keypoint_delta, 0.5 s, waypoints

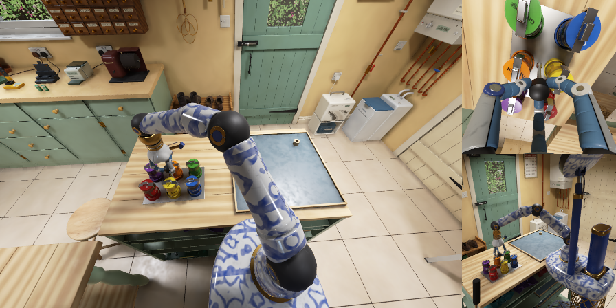R -282 596 419, 1 100 1, -17 1 -99, 28, tips 0 -22 145, 19 11 146, -19 11 145. Base. Head -4 50. Camera 743, 0 77 64, 100 0 0

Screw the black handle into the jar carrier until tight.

R502499500521501463475500534t500519491i477486486m523487486 B500500500
